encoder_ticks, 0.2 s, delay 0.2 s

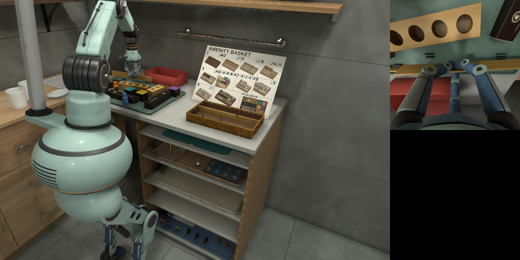R joints -28 46 67 -4 60 -28, 539 293 902, -1 0 -100, 53 85 -1, 1, tips 0 -7 147, 7 3 146, -10 6 147. Torso joints 265. Base. Camera -613 -718 1390, 77 40 -50, 47 -88 2
1732,2577,2812,1998,2725,1727,1,0,-7,147,7,3,146,-10,6,147,265,0,0,2048

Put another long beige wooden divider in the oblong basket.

1785,2498,2957,2003,2653,1679,0,0,1,143,-2,-2,141,1,-1,141,265,0,0,2048
